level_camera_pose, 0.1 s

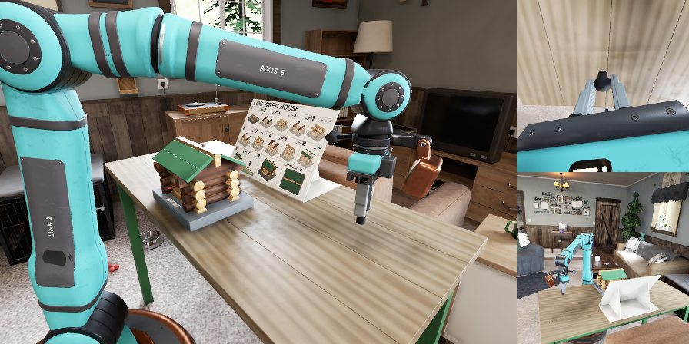R 209 281 505, 0 100 -1, 58 0 81, 26. Camera 405, -1 37 93, 100 2 0
R552570376500600499558500581026

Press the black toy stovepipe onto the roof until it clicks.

R540564384500600500558500581020
